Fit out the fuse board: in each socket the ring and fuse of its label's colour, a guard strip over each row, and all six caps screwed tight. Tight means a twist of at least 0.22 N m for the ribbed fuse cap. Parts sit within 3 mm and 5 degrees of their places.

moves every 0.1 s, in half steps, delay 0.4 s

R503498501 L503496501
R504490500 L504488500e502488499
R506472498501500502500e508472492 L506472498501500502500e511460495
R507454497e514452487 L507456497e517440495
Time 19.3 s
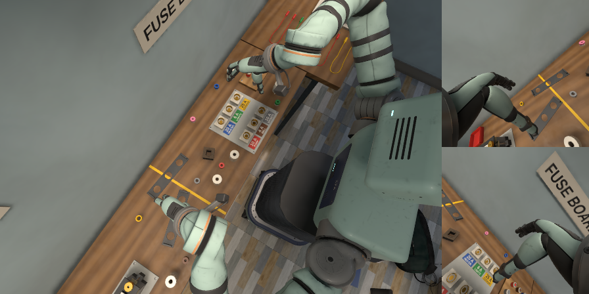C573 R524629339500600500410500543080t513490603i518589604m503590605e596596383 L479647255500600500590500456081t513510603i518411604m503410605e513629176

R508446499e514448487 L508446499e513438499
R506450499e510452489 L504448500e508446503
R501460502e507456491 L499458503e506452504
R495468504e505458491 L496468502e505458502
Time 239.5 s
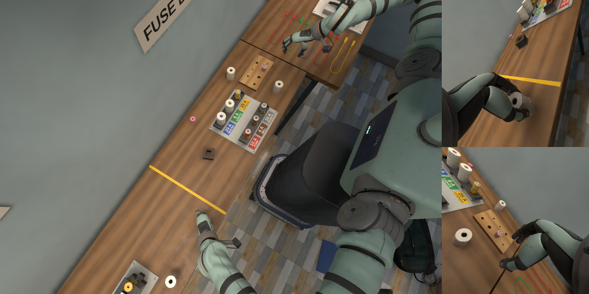C573 R580675408500600500407500536047t512510605i518569606m503569606e672617421 L495702244500600500546500411029t513482604i518441605m503440605e547612187

L509440513500490500500
L518422529500486500500
L530430557500484500500t501482495i500512497
L542448580502482499500t501479494i500514496m501508498
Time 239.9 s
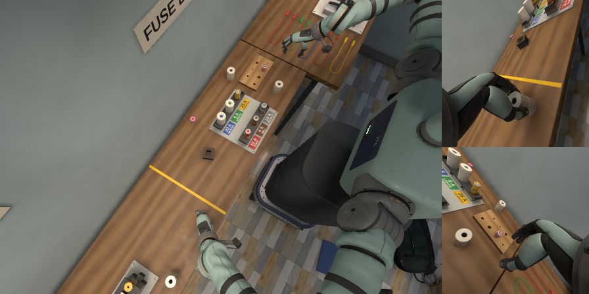C573 R580675408500600500407500536047t512510605i518569606m503569606e672617421 L495697245500600500548500413028t513482604i517441605m503440605e548609187

L547468593502480499500t501477493i500515496
L547482597500480500500t502476493i499516496m501509498
L547486597502478499500e452564516
L549484596502478499500m500509497
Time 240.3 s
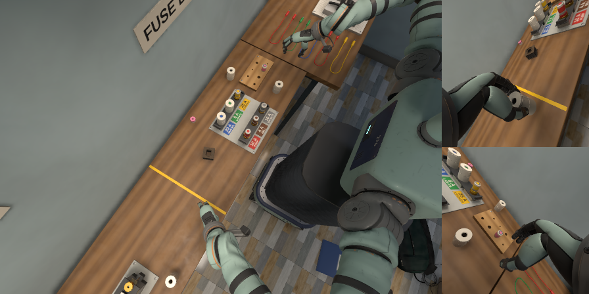C573 R580675408500600500407500536047t512510605i518569606m503569606e672617421 L501685256500600499558499418028t513482604i518442605m503440605e551602187

L550484598503480501500
L549486596502480499500
L549486596500480500500
L549486596500482500500
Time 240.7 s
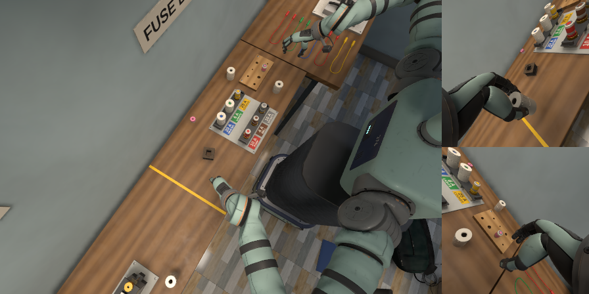C573 R580675408500600500407500536047t512510605i518569606m503569606e672617421 L511682277500600499570499428028t513482604i518442605m504440605e541615191

L549486596500482500500
L549486596498480501500
L549484596501480502500
L551484595501480502500
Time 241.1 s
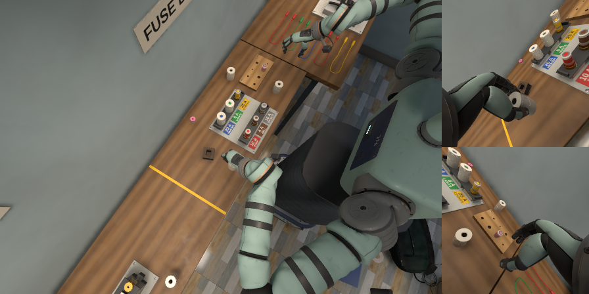C573 R580675408500600500407500536047t512510605i518569606m503569606e672617421 L523679302501600500580500440028t513482604i518442605m503441605e525634211

L551486595500480500500
L550486594500482500500
L543486581502484499500
L536490567502486499500
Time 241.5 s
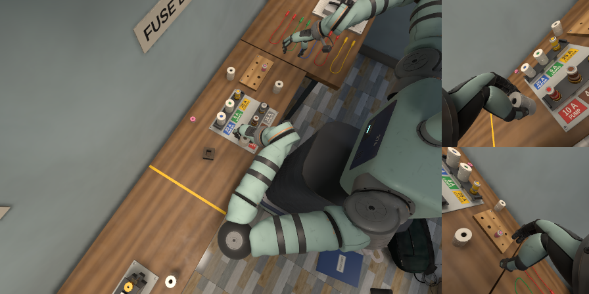C573 R580675408500600500407500536047t512510605i518569606m503569606e672617421 L534676324500600500588500453028t513482604i518442605m503441605e516637244

L526504545503488501500
L515516524503492501500
L506520508502496499500
L502518499
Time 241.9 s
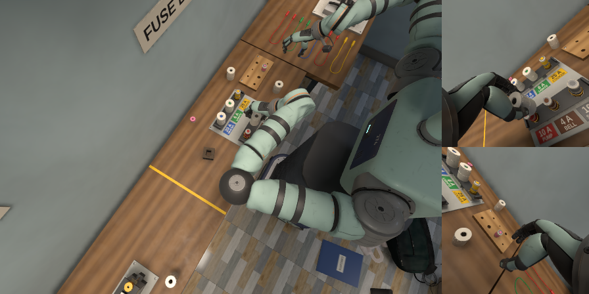C573 R580675409500600500407500536047t512510605i518569606m503569606e672617421 L542675340500600499593500463028t513482604i518442605m503441605e519630271

L501514497
L501510497
L501506497
hold
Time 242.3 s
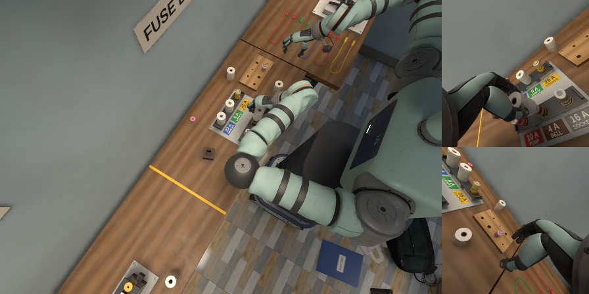C573 R580675408500600500407500536047t512510605i518569606m503569606e672617421 L543679344500600500594500467028t513482604i518442605m503441605e521632276

hold
hold
hold
hold
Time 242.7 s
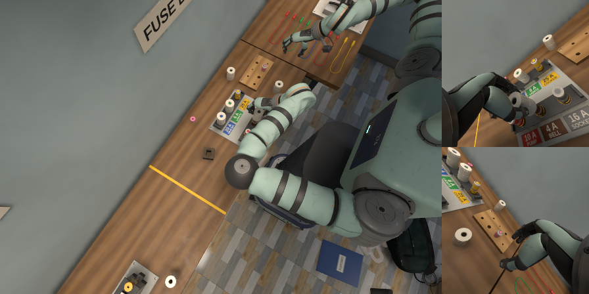C573 R580675408500600500407500536047t512510605i518569606m503569606e672617421 L543681344500600500594500467028t513482604i518442605m503441605e521634276

hold
L500496496
hold
hold
hold
Lt501475492
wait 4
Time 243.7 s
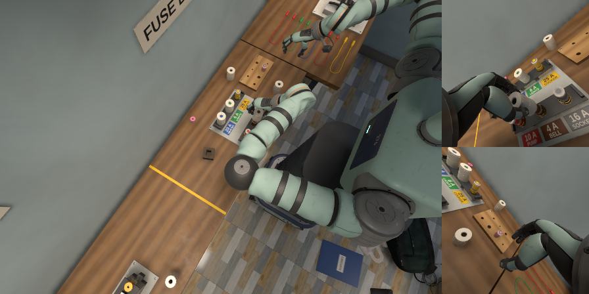C573 R580675408500600500407500536047t512510605i518569606m503569606e672617421 L543681344500600500594500467028t513482604i518442605m503441605e521634276

L501508497
L502518499e505526502
L502530499e507536501
L501540497e508538498
L501536497500500500500e507532496
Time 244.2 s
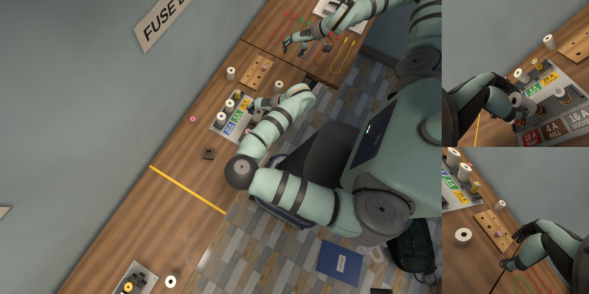C573 R580675408500600500407500536047t512510605i518569606m503569606e672617421 L543681344500600500594500467028t512482604i518442606m503440605e521635276

L501526497e505526497
L503518496
L501510497
hold
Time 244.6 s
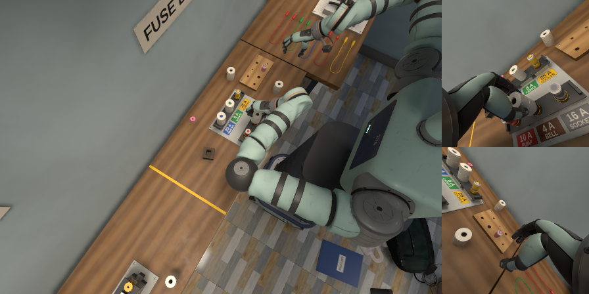C573 R580675409500600500407500536047t512510605i518569606m503569606e672617421 L543689344500600500594500467028t512482604i518442606m503440605e522642275

hold
hold
L501498497500506500500
L501498497500518500500
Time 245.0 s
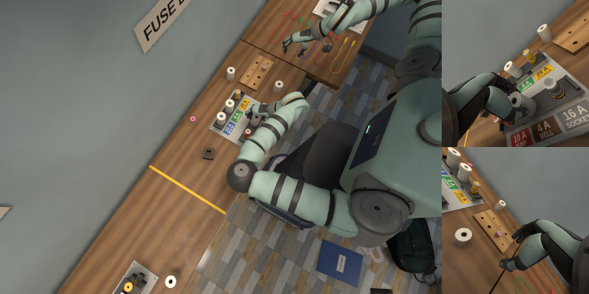C573 R580675409500600500407500536047t512510605i518569606m503569606e672617421 L543693344500600500594500467028t513482604i518442606m503441605e523644275

L502500495500540500500
L502500495500564500500
L502500495500586500500
L503500494500602500500
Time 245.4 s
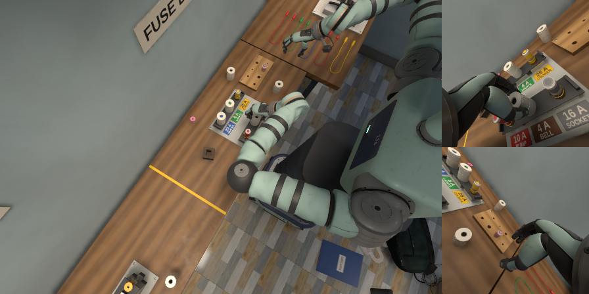C573 R580675409500600500407500536047t512510605i518569606m503569606e672617421 L543693344500600500593500463028t513482604i517442606m503441605e522645273

L503500494501610497500
L502500492501612497500
L501500493502610499500
L499500494500610500500
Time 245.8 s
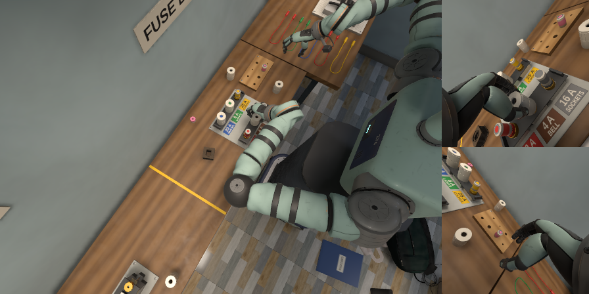C573 R580675408500600499407500536047t512510605i518569606m503569606e672617421 L544693344500600499562500421028t513481604i518442606m503441605e519646259

L498500492500608500500
L497500495501608497500
L497500495501610497500
L497498495501608497500
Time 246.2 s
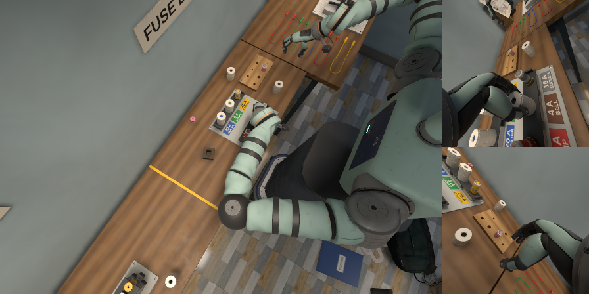C573 R580675408500600500407500536047t512510605i518569606m503569606e672617421 L544694343499600499482499402028t513481604i517441606m503440605e516639252

L498498496500600500500t501477493i499517494m501510497
L498498496500586500500t501483495i500513496m501507498
L498498496500558500500t500494499i500504499m500503499
L501498497498528501500t500501500i500499500m500499500
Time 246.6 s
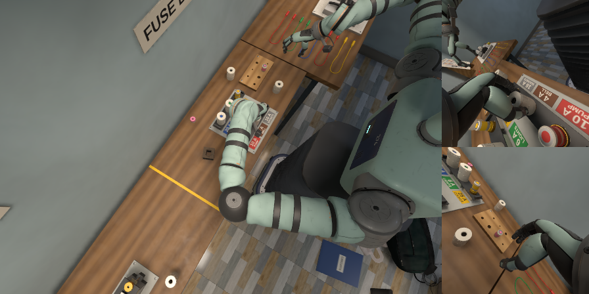C573 R580675408500600500407500536047t512510605i518569606m503569606e672617421 L544694342500600500416500446028t513481604i517441606m503440605e518641262

L501498497498504501500t500501500i500499500m500499500
L501498497501486502500t500501500i500498500m500498500
L501498497501460502500t500502500i500498500m500497500
L504498498500436500500t500505500i500493500m500494500
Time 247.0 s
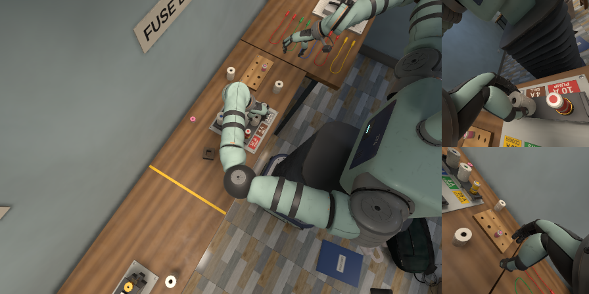C573 R580675409500600500407500536047t512510605i518569606m503569606e672617421 L543694342500600500400500498030t513482604i518440605m503439605e521641273

L502498499500414500500t500507500i500490500m500492500
L502496499500398500500i500493500m500495500e483486430
L502498499500392500500i500498500m500499500
L502498499503392501500t500501500
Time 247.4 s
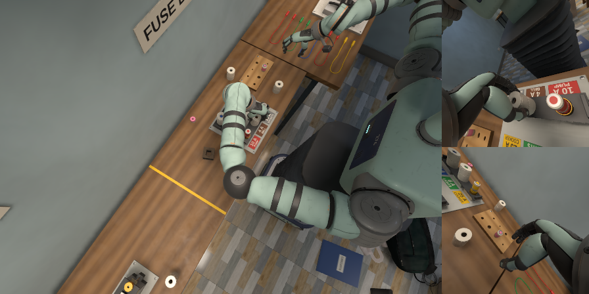C573 R580675408500600500407500536047t512510605i518569606m503569606e672617421 L544694342499600500405499470036t513485604i518437606m503435605e519642266

L504496498503394501500e497484472
L504496500502396499500
L501496502502394499500
L498498501503392501500
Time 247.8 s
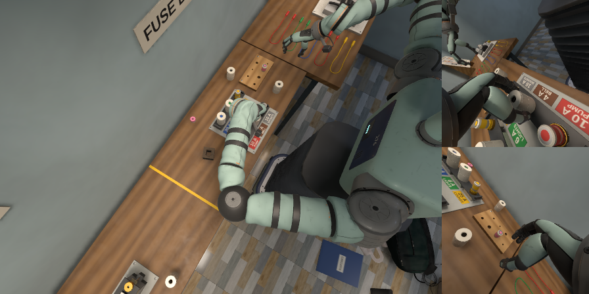C573 R580675408500600500407500536047t512510605i518569606m503569606e672617421 L543694343499600498446498416047t513490604i518430606m503431605e516636253

L496496502501390502500
L498496501501390502500t500497500i500502500m500502500
L499498498499400503500t500495500i500505500m500505500
L499498498499414503500t500495500e519494578
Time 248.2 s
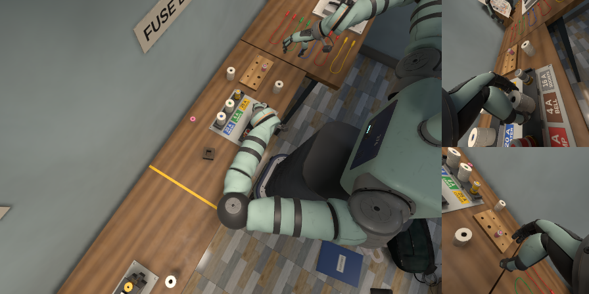C573 R580675408500600500407500536047t512510605i518569606m503569606e672617421 L544694343501600499523499403046t513490604i518431606m503432605e517641255

L499496498499440503500t500495500i500505500m500505500
L501496497499470503500t500496500i500506500m500505500
L500496496498494501500t500496500i500506500m500505500
L500498496498512501500t500501500i500506500m500505500
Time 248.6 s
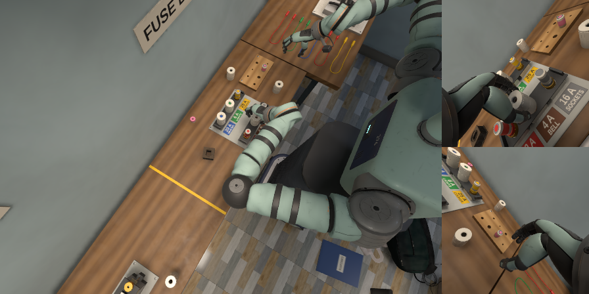C573 R580675409500600500407500536047t512510605i518569606m503569606e672617421 L543694343501600500585499447040t513487604i518434606m503434605e521643271

L501498497498536501500i500501500m500505500
L503498496500562500500t500499500i500503499m501500500
L503498496499584498500t500490499i500508498m501502499
L503498496500600500500t501481496i500514496m501505498
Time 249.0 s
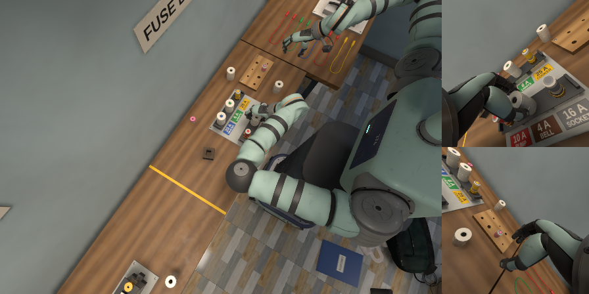C573 R580675408500600500407500536047t512510605i518569606m503569606e672617421 L543694343500600500592500462032t513484605i518440606m503441605e522642273

L503498496502608499500t502475493i499518495m500509497
L504498495501612497500
L502498495499610498500
L500498496502606499500i499519494
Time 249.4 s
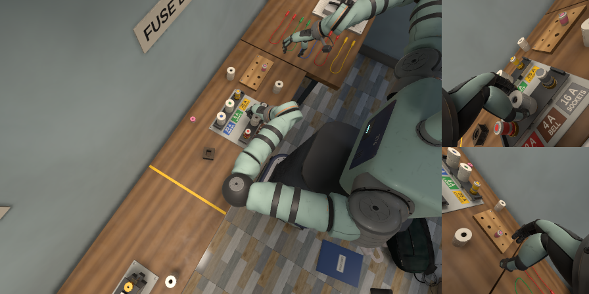C573 R580675408500600500407500536047t512510605i518569606m503569606e672617421 L543694343500600499555499416029t513483605i518440606m503441605e518644259

L500498496502604499500
L500496496499606498500
L500496496499608498500
L500496496501608497500
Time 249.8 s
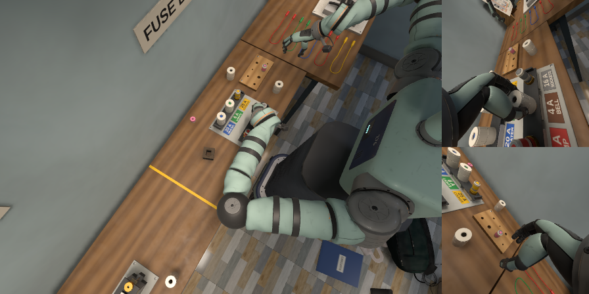C573 R580675409500600500407500536047t512510605i518569606m503569606e672617421 L543694343499600499485498401028t513481604i517440606m502441605e516637252

L500496496501602497500
L500496496500590500500t500481495i500516496
L500496496500562500500t500492499i500507499m501503499
L500496496500532500500t500501500i500499500m500499500
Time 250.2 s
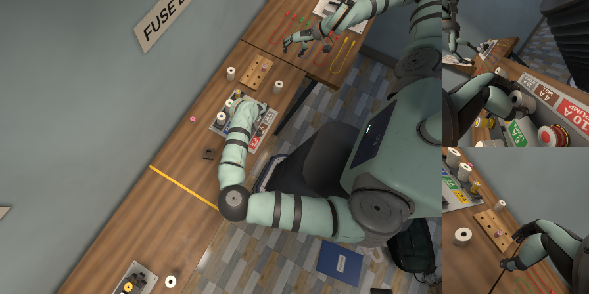C573 R580675409500600500407500536047t512510605i518569606m503569606e672617421 L543694343500600500413500451028t514481604i517440606m502441605e518640262

L500496496499508503500m500499500
L500496496499490503500t500501500i500498500m500498500
L501496497500466500500t500502500i500498500m500498500
L501498497500440500500t500504500i500496500m500496500
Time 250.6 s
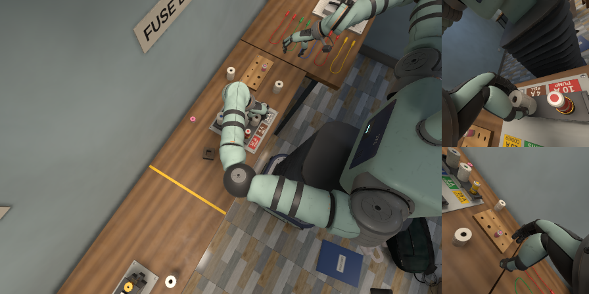C573 R580675409500600500407500536047t512510605i518569606m503569606e672617421 L543694343501600500400501498030t513482605i517439606m503440606e521640273

L501498497500416500500t500507500i500493500m500493500e481494435
L501498497500400500500m501494500
L501498497501392502500i500497500
L501498497503392501500t500501500
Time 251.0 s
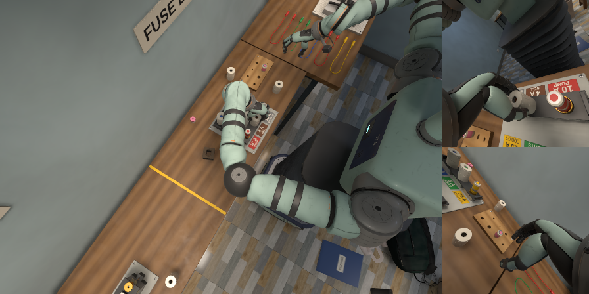C573 R580675408500600500407500536047t512510605i518569606m503569606e672617421 L543694343500600500402500480034t513484605i517437606m502438606e519640268

L504496498502396499500e494476472
L506496499502400499500e502522483
L504498500502398499500
L500496500503394501500
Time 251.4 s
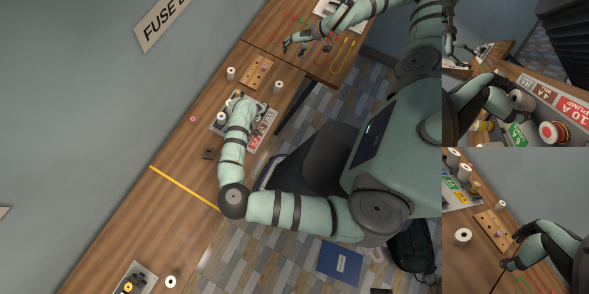C573 R580675408500600500407500536047t512510605i518569606m503569606e672617421 L543694343499600498443498418046t513490605i517431606m503431606e516634254

L498496501501390502500
L498496501501390502500t500499500i500499500m500501500
L500496500501396502500t500495500i500504500m500506500
L500496500499408503500
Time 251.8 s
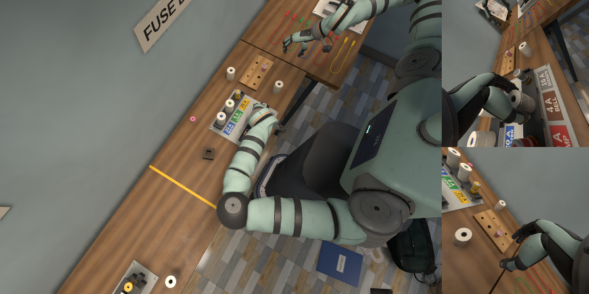C573 R580675408500600500407500536047t512510605i518569606m503569606e672617421 L544694343501600499517498402046t513490605i517431606m503431606e517640254

L499496498497432504500t500495500m500506500
L501496497497462504500t500496500i500506500m500506500
L500498496499484503500t500496500i500506500m500506500
Lt500496500i500507500m500506500
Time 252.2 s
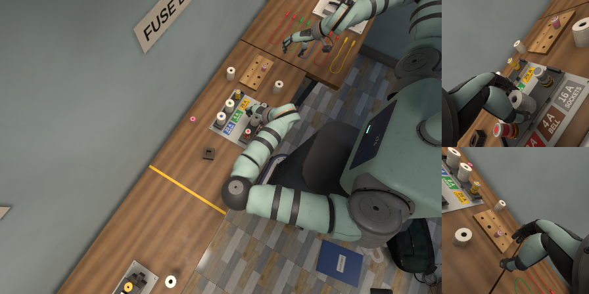C573 R580675409500600500407500536047t512510605i518569606m503569606e672617421 L543694343502600501583499444042t513488605i517432606m503434606e521643270

Lt500500499i500508499m500501499
Lt500494499i500506499m500503499
Lt500484497i500510497m500506498
L503496496500504500500t501475493i500515495m500508497
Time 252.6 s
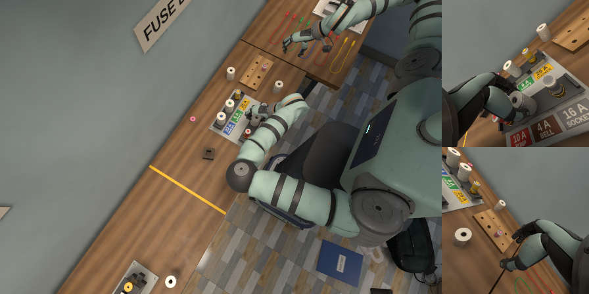C573 R580675409500600500407500536047t512510605i518569606m503569606e672617421 L543694343500600500594501467032t513484605i517439606m503440606e522642275

L503496496500510500500t501482496i500511497m500506498
L501498497500530500500i499512497
L501496497500554500500m501506498
L503498496501578497500
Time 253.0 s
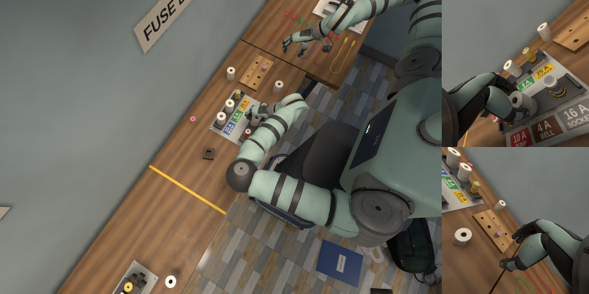C573 R580675409500600500407500536047t512510605i518569606m503569606e672617421 L543694343499600500594500466029t513483604i518441606m503442606e522642275

L503498496501598497500t500482496
L503498496500608500500t500480494i499514496m501507497
L502498495500610500500t501478493i499516495m501508497
L502498495502608499500t501477493i499517495m501509497
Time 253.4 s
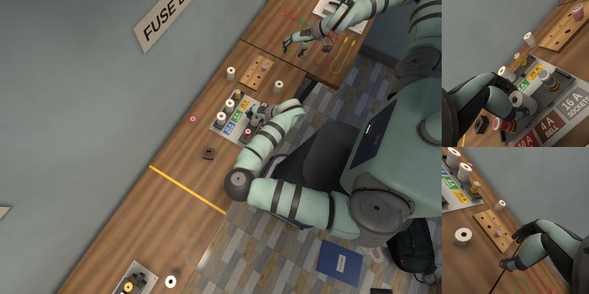C573 R580675408500600500407500536047t512510605i518569606m503569606e672617421 L543694343501600499567499426028t514482604i518441606m503442605e520645265

L502498495502606499500
L500498496501604497500
L498498496499602498500
L498496496501604497500
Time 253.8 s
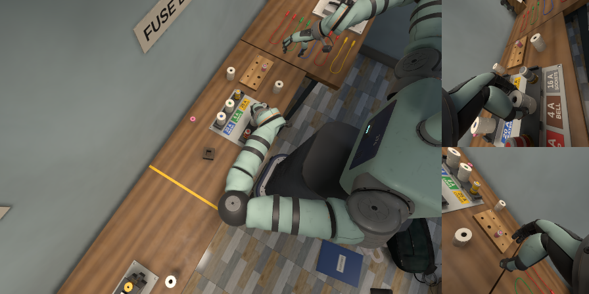C573 R580675409500600500407500536047t512510605i518569606m503569606e672617421 L544694343499600499491499400028t514481604i517440606m503441605e516639252

L500496496501606497500
L500496496499604498500
L500496496500596500500
L500496496500574500500t500488497i500510497m500506498
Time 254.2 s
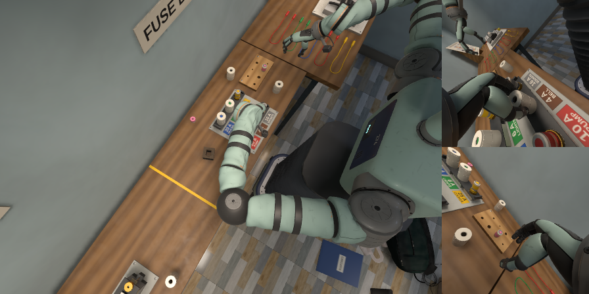C573 R580675409500600500407500536047t512510605i518569606m503569606e672617421 L543695343500600500423499436028t514481604i517440606m503441605e517638257

L500496496500544500500t500499500i500501500m500501500
Lt500501500i500499500m500499500
L500496496500496500500t500501500i500498500m500498500
L500496496500476500500t500502500i500498500m500498500
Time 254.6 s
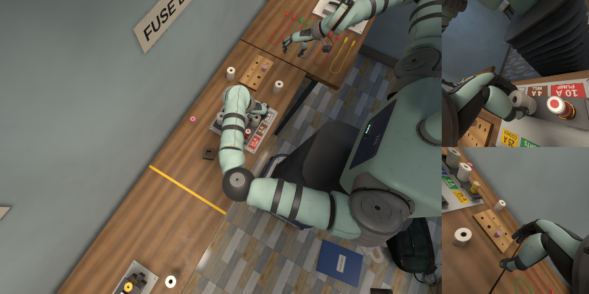C573 R580675409500600500407500536047t512510605i518569606m503569606e672617421 L543695343500600500400500490028t514481604i517440606m503441605e520640272

L501498497498450501500t500502500i500498500m501498500
L502498499500426500500t500507500i500493500m501492500
L501496497501406502500t499506500i500494499m501493499e481488431
L501496497501394502500
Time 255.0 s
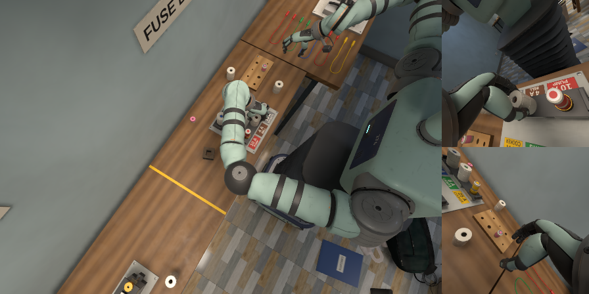C573 R580675408500600500407500536047t512510605i518569606m503569606e672617421 L543694343500600500401500485034t514484604i518437606m503438606e520640271

L501498497500392500500i500499500
L504498498502394499500
L506496499502398499500e498500479
L506496499502400499500e506542490
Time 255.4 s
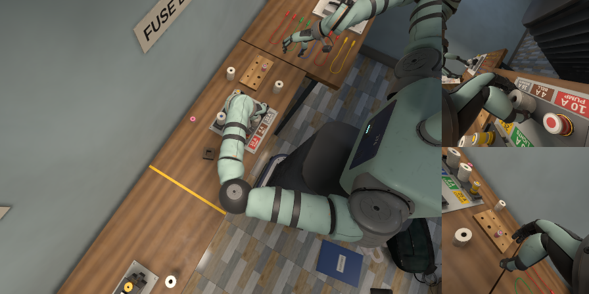C573 R580675408500600500407500536047t512510605i518569606m503569606e672617421 L543695343499600499429498430045t513489604i518431605m504431605e517637258

L500496500503396501500
L497496499503390501500
L498496501501388502500
L500498500499392503500t500496500i500504500m500504500
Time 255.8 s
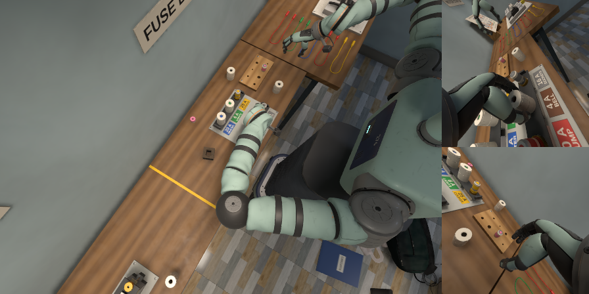C573 R580675408500600500407500536047t512510605i518569606m503569606e672617421 L544695343500600498509498400046t513490604i518431606m504431605e516637252

L500498500499404503500t500494500i500505500m500505500
L500496500499422503500i500505500
L499496498499450503500t500496500i500505500m500505500
L500496496499478503500t500496500i500506500m500504500
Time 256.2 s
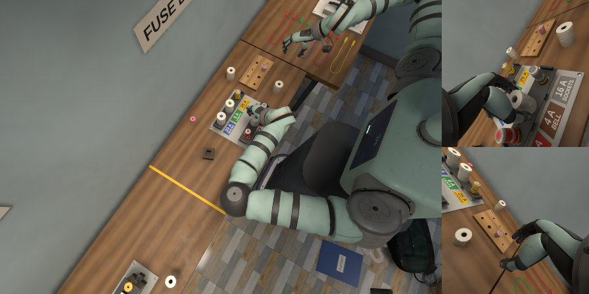C573 R580675408500600500407500536047t512510605i518569606m503569606e672617421 L543695343501600500573499432045t513489604i518432606m504431605e519644264

L500498496498498501500t500501500i500506500m500504500
L501498497498518501500i500506500m500504500
L501498497500544500500i500501500m500504501
L503498496499570498500m500504500
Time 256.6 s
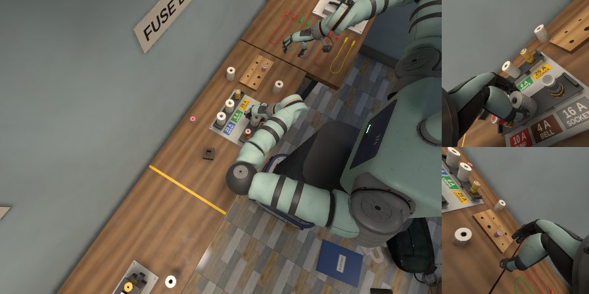C573 R580675409500600500407500536047t512510605i518569606m503569606e672617421 L543694343500600500594500465033t513484605i517439606m504438605e522643274

L503498496500590500500t500493499i500507498m500501499e481498426
L503498496502604499500t501484497i500513497m500504498
L504498495502610499500t502476494i500518495m500506498
L504498495500608500500t502477493i499519494m500507497
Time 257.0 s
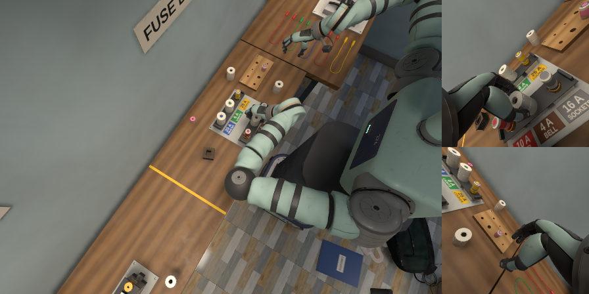C573 R580675409500600499407500536047t512510605i518569606m503569606e672617421 L543695343500600499573499431033t513486605i518440606m504441606e520645266

L502498495499608498500i499521493m500509497
L500496496501604497500
L500496496501602497500t503479494
L500496496499604498500
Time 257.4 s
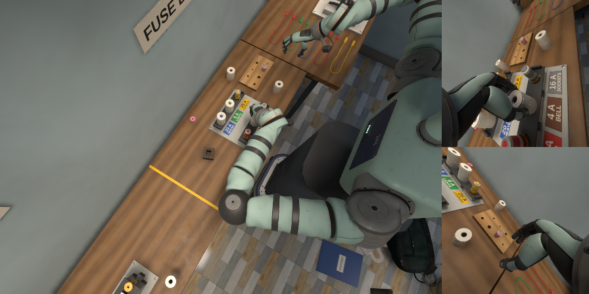C573 R580675408500600500407500536047t512510605i518569606m503569606e672617421 L543695343499600499510499400028t512482604i518440606m503441605e517640253

L500496496501606497500
L499496494501606497500
L499496494499600498500
L500496496500586500500t501483496i499516496m500506498
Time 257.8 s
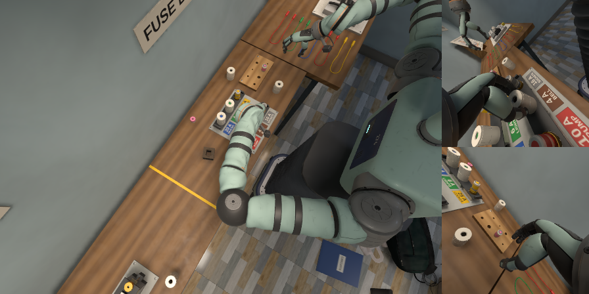C573 R580675409500600500407500536047t512510605i518569606m503569606e672617421 L543695343499600499436499423028t513482604i518441606m503442605e516637256

L500494496500556500500t501494499i500505499m500502499
L499494494498528501500t500501500i500499500m500499500
L499496494498506501500t500501500i500499500m500499500
L500496496498488501500t500502500i500499500m500499500
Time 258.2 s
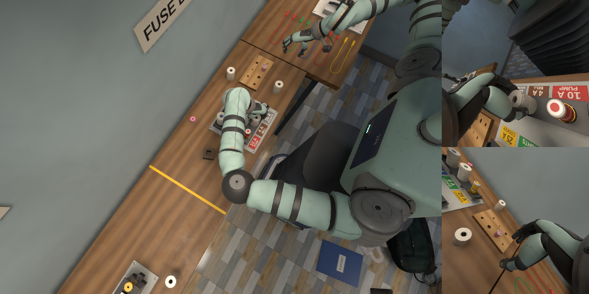C573 R580675409500600500407500536047t512510605i518569606m503569606e672617421 L543695343500600501401500486028t513482604i518440606m503442605e520640271

L502496495500460500500t500503500i500499500m500498500
L503496496500434500500t500505500i500495500m500495500
L501496497500412500500t500507500i500493499m501492499
L501498497500398500500t500505500m501493500e481482431
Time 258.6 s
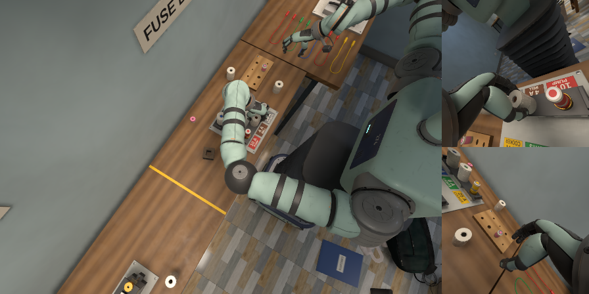C573 R580675408500600500407500536047t512510605i518569606m503569606e672617421 L543695343500600500400500494032t513483604i518438606m503439605e521640273

L501498497500392500500i500497499m500496500
L502496499500392500500m500499500
L505496497502396499500e496482475
L505498497502400499500i500501500e504534482
